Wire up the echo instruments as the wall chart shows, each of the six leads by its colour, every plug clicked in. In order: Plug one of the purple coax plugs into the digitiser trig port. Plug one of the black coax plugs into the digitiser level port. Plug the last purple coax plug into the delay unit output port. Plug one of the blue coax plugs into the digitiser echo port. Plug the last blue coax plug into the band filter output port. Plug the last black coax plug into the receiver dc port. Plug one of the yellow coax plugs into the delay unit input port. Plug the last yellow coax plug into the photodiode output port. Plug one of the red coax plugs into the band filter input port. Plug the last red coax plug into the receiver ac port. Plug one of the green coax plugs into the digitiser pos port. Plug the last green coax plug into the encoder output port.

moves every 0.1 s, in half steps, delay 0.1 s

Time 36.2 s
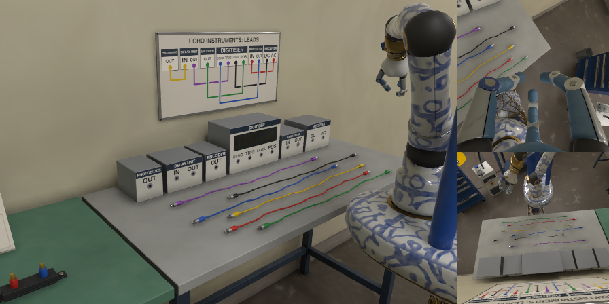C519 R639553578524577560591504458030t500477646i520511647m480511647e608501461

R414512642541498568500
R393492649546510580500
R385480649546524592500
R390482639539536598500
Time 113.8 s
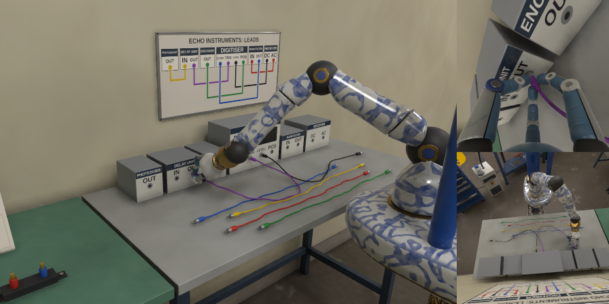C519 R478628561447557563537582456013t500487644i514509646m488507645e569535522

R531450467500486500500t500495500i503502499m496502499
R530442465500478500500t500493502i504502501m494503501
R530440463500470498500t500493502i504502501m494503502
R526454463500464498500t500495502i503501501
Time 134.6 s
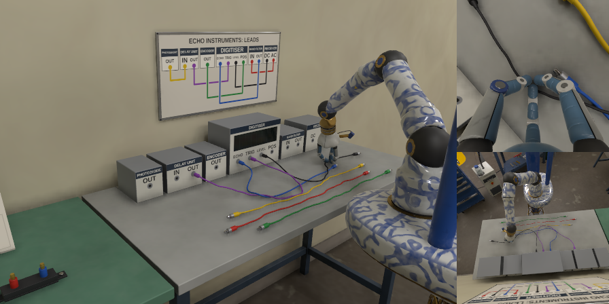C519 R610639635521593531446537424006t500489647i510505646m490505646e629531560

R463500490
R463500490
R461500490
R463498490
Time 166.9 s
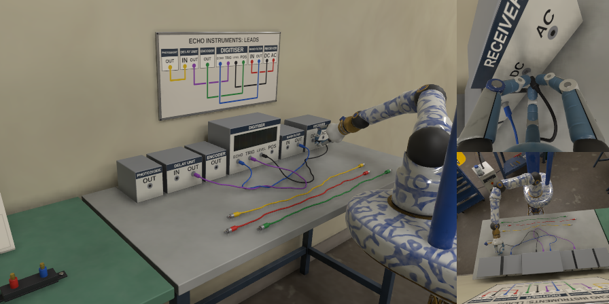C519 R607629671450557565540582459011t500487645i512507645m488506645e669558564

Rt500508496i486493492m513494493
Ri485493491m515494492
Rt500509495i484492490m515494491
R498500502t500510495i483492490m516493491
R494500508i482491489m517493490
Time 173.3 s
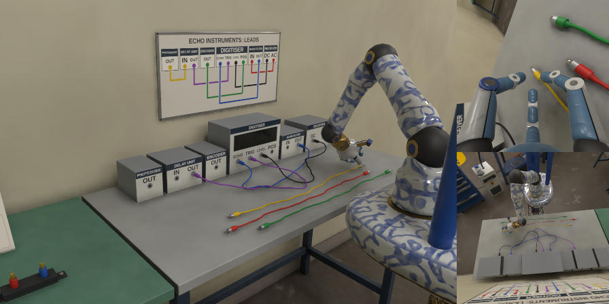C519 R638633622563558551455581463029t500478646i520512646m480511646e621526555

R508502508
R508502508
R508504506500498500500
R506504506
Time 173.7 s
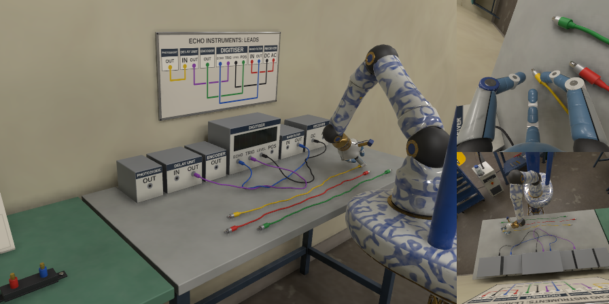C519 R640634623563558551455581463029t500478646i520511646m480511646e621527556

R506506506
R506508506
R506508504
R504508504
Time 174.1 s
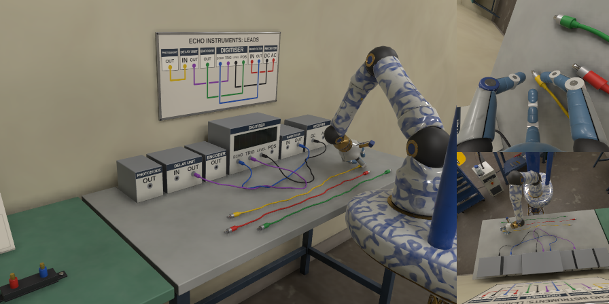C519 R641635624563558551455581463029t500478646i520512646m480511646e622528557

R504508504
R504508504
R502508502
R500508500
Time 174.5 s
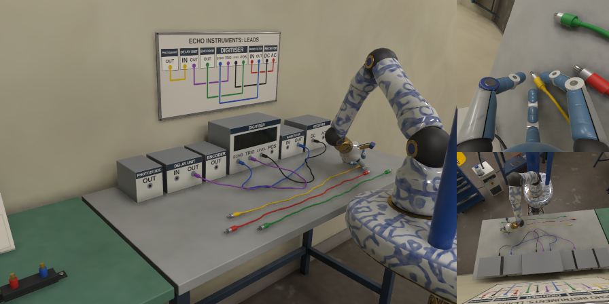C519 R642637625563558551455581463029t500478646i520512646m480511646e622530558

R500506500
R500506500
R500508500
R500510500
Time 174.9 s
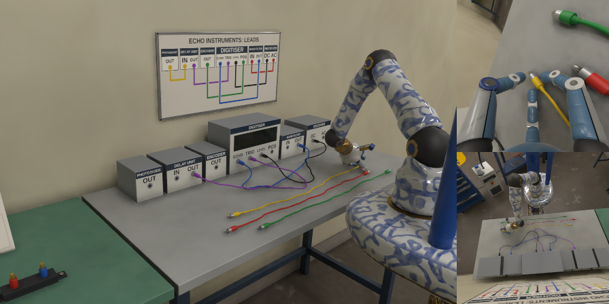C519 R642638625563558552455581463028t500478646i520510646m481509646e622531559

R500498500i500502501m499503501
hold
Ri500503501
Ri500501501
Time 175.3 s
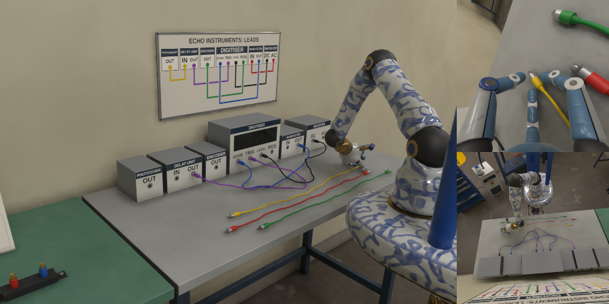C519 R642638625563558552455581463029t500478646i519511647m480511646e622530558

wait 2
R500504500t500504500i496498500m504499500
R500508500i495498500
R502510500t500504500i495498499m504499500
R502510502t500504500i495499500m504500500
R502508502t500504500i495500500m504501501
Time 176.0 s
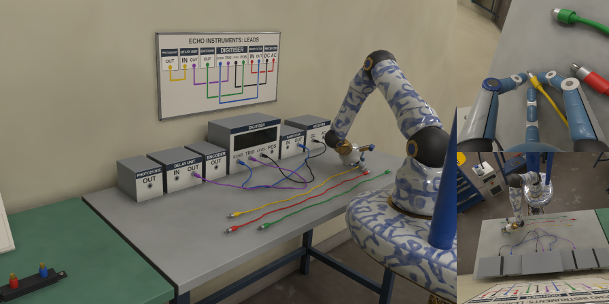C519 R642639625563558552455581463019t500482646i515506646m484506646e621531559

Rt500504500i496501501m504502501
Rt500504500i495501500m504502501
Rt500504500i500503500m500504500
Rt500504500m499505500
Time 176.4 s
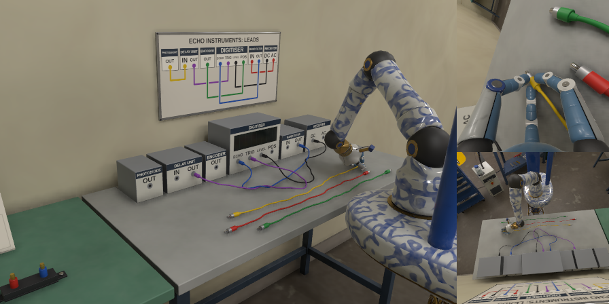C519 R642640625563558552455581463011t500487646i513504647m486504646e621532559

Rt500504500
R500504500
R500504500t500504497i493499497m507500498
Rt500509494i486495493m514496494
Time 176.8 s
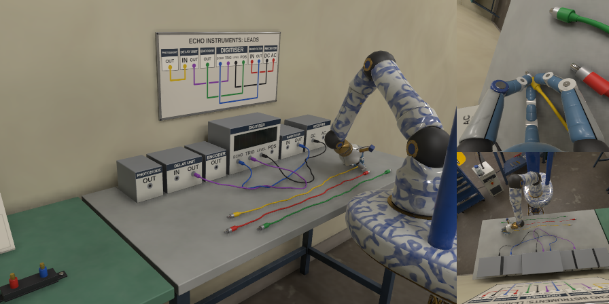C519 R642640625563558552455581463009t500490646i512504645m486504645e621532559

Rt500513492i481492489m519493490
hold
Rm517495491
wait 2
R498486498
R492468494500498500500
R477452489500494500500
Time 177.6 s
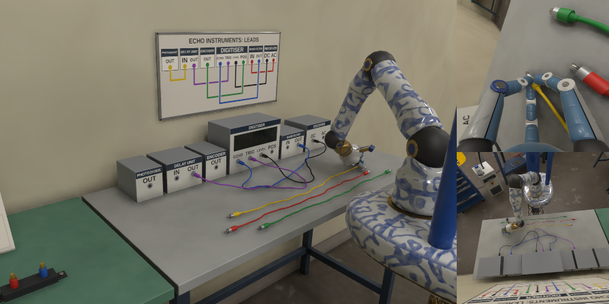C519 R641638625563558552455581463005t500493644i511504645m487504645e621529557

R461442482500488500500t500508496i482493489m518494490
R445434473500482500500
R430432467500478500500
R420438462500476500500
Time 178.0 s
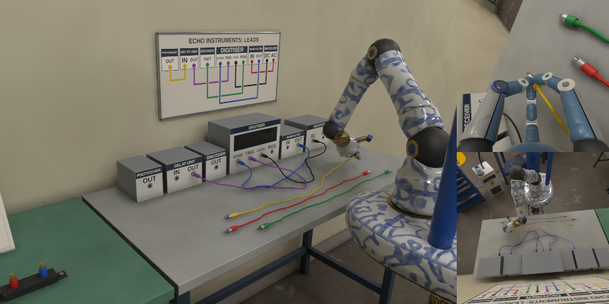C519 R631625620556558559459581458005t500494644i511504645m487504645e620517547

R414450458500474498500
R408466456500474498500
R406480454500474500500
R404492452498474500500
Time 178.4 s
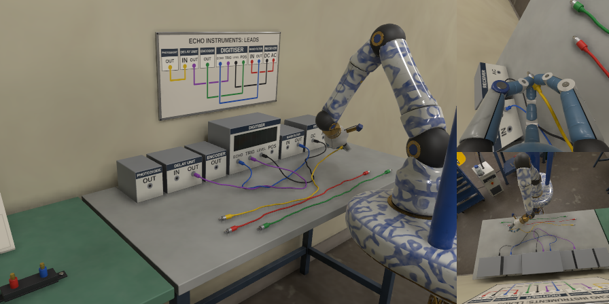C519 R611615611544558569469582451005t500494644i511504645m487504645e615510537

R402498450498476500500e477496483
R404500450500476500500e475500489
R402500452500474500500t500507496i481493489m519494489
R402500452500474500500
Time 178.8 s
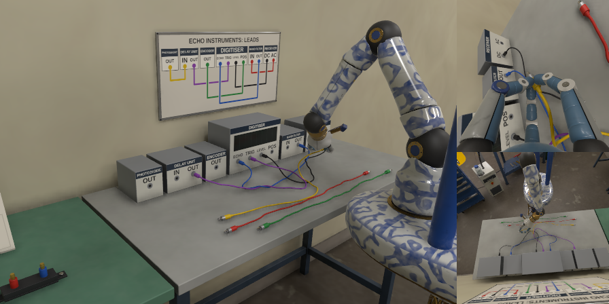C519 R590614601530558576479582446005t500494644i511504645m487504645e609509534

R402500450500474500500
R404500450500474502500
R404500452500474502500
R404500452500474500500
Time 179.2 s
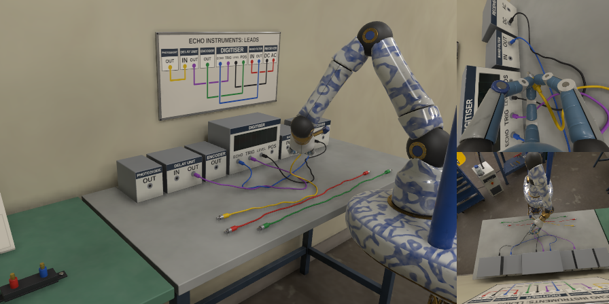C519 R567614590515558580490582443005t500494644i511504645m487504645e602511531

R404500452500474500500
R402500450500474500500
R404500450500474500500i480494488m520495489e470518495
R404500452500474502500
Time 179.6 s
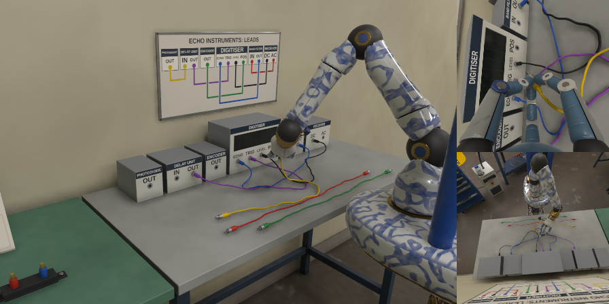C519 R545614580499557582501582443005t500494644i511504645m488504645e594514529

R404500454500474502500
R402498452500474500500t500506497
R402500450500474500500
R404500452500474502500
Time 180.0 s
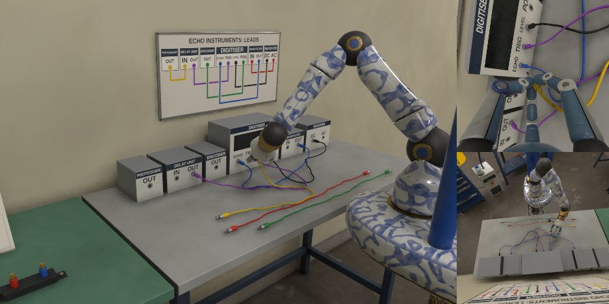C519 R523614569484558580512582444005t500494644i511504645m488504645e586518526

R404500452500474502500
R404502452500472502500
R404506454500472502500i479494488
R404516458500474500500m520494488
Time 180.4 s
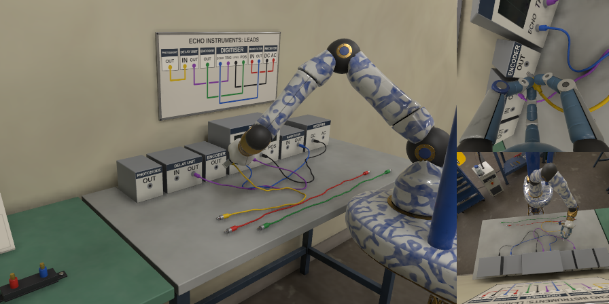C519 R501615559468557576523582447005t500494644i511504645m488504645e578524524

R404526462500474500500
R411536470500476502500
R417542476500478502500
R431542481500482502500i479494487m521495488
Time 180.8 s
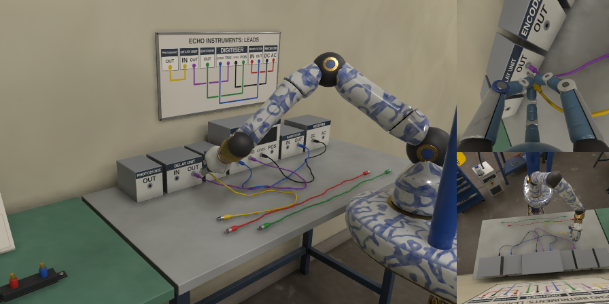C519 R480621551456558569532582452005t500494644i511504645m488504645e569536522

R443536485500484502500
R457526488500488502500t500505497
R472518493500492502500i479495488m520495488
R486510497
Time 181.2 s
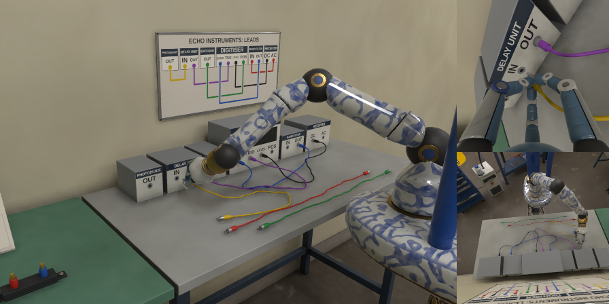C519 R469629547449558564536582455005t500494644i511504645m488505645e564544521

hold
hold
Rt500505498
R500500502
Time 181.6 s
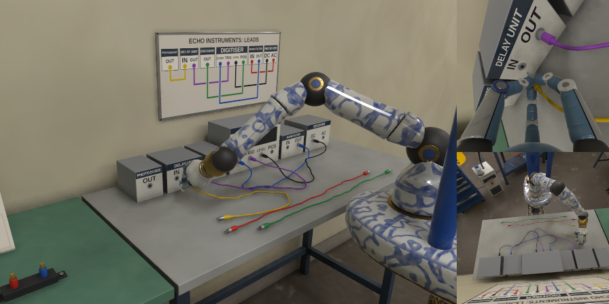C519 R467629547448557564536582456005t500494644i511504645m488505645e563544521

R498498504504500504500
R496498508506502506500
R494498508506502506500m521495488
R494496508506502506500i479495487
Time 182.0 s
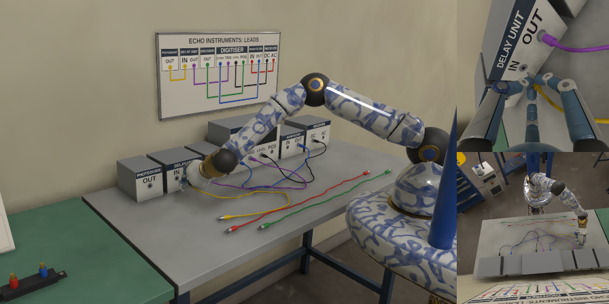C519 R467629548447554566534584458005t500494645i511504645m488505645e563546521

R494496506504502504500
R494498506
R494500508
R494500506t500504498
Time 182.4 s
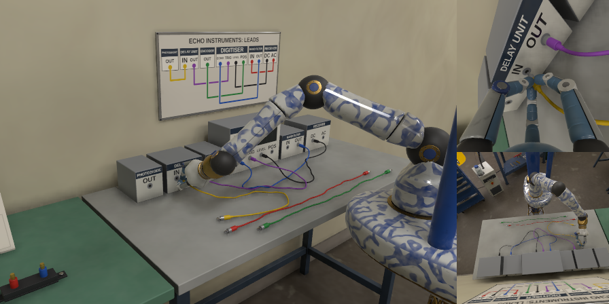C519 R465629550447551568531586460005t500494645i511505645m488505645e562547521

R494500506
R496500504i478495487
R496498506
R496498506
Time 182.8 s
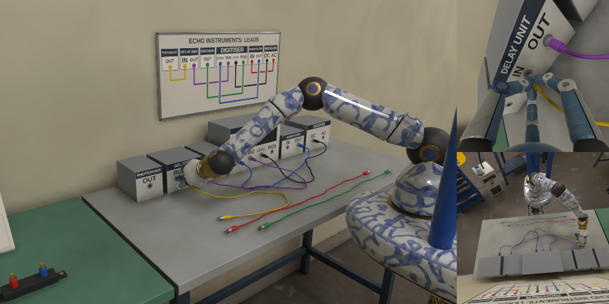C519 R464629551447551567532586460005t500494645i511505645m488505645e562548521

R496500506
hold
Rt500503498
R500500502
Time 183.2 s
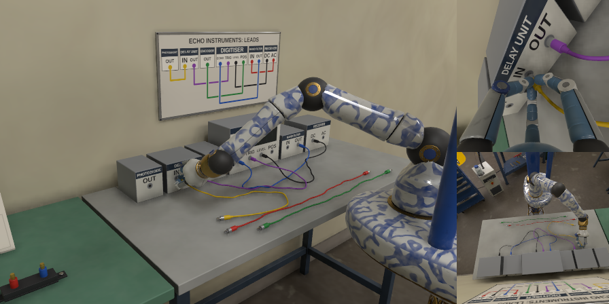C519 R464629552447551567532586460005t500494644i511505645m488505645e562548521

hold
R496500506
R492500510
R491500512
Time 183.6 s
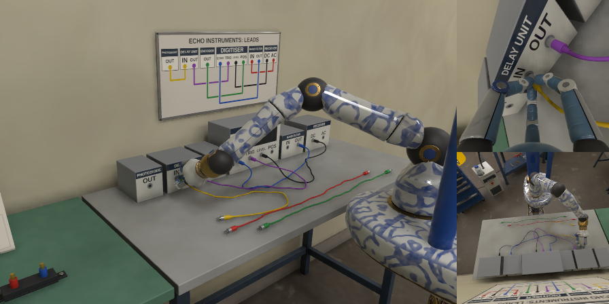C519 R463629552447551567532586460005t500494644i511505645m488505645e561548521

R491500514t500503499
R489500517
R489502519
R491500514
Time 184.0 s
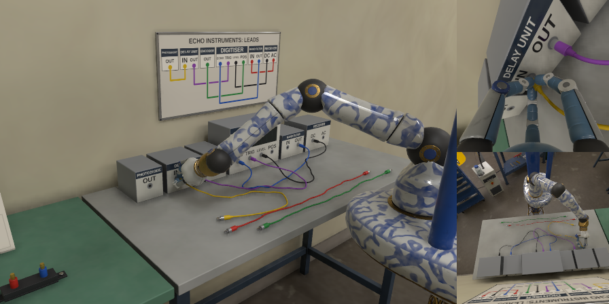C519 R462628553447551567532586460005t500495644i511506645m488506645e561549521

R493502512
R496502508t500508495i483490490m516491491
R500502502
R502502500
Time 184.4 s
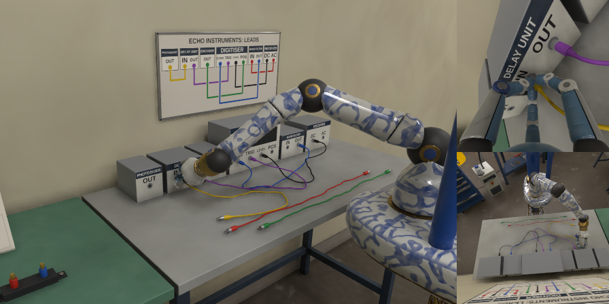C519 R463628553447551567532586460004t500495643i511505645m488505645e561549521

R504502498i482492490
Rm517493490
Rm518494490
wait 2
Rt500504498i491496496m509497496
Rt500501500i499500500m500499500
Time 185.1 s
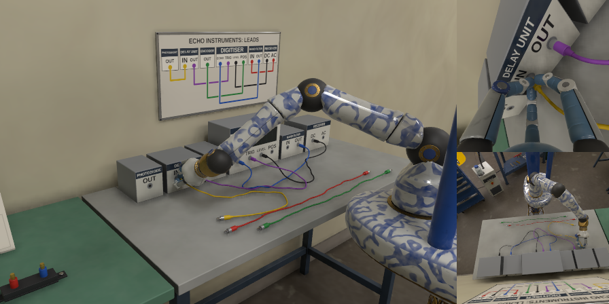C519 R463629553447551568531586460007t500494645i512505646m486505645e561549521

Rt500499500i501500500m499500500
Rt500499500i501501500m499501500
Rt500498499i501501499m499502499
Ri501501499
Ri501502499m499501499
Rt500499500i501501500m499501500
R506496494t500491501i505504501m495504501
R515490483t500488502i505504501m494505502
